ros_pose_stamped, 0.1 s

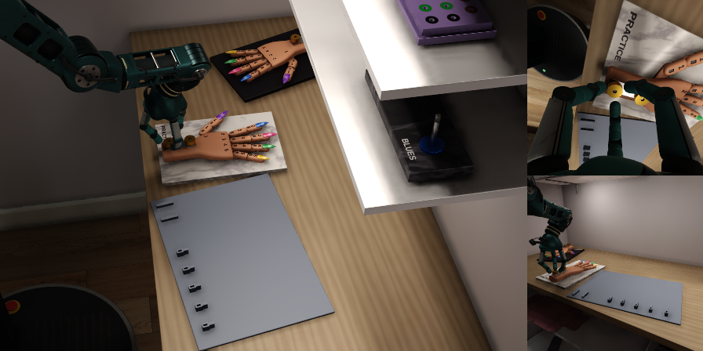R 415 175 72, 0 0 -100, 99 -17 0, 32, tips 0 -24 152, 21 12 152, -21 12 152. Base. Camera 401 -1238 1389, 12 69 -72, 99 -16 0
pose: {position: {x: 0.4155, y: 0.1754, z: 0.0719}, orientation: {x: -0.764, y: -0.645, z: -0.003, w: 0.001}}
gripper: {position: 0.0318}
thumb: {thumb_x: 0.0000, thumb_y: -0.0239, thumb_z: 0.1520}
index: {index_x: 0.0211, index_y: 0.0122, index_z: 0.1523}
middle: {middle_x: -0.0210, middle_y: 0.0121, middle_z: 0.1522}
base: {forward: 0.0000, left: 0.0000, turn_left: 0.000}

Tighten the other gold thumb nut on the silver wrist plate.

pose: {position: {x: 0.4155, y: 0.1767, z: 0.0722}, orientation: {x: -0.599, y: -0.801, z: -0.003, w: 0.001}}
gripper: {position: 0.0321}
thumb: {thumb_x: 0.0000, thumb_y: -0.0246, thumb_z: 0.1520}
index: {index_x: 0.0214, index_y: 0.0121, index_z: 0.1523}
middle: {middle_x: -0.0207, middle_y: 0.0122, middle_z: 0.1523}
base: {forward: -0.0001, left: 0.0000, turn_left: 0.000}
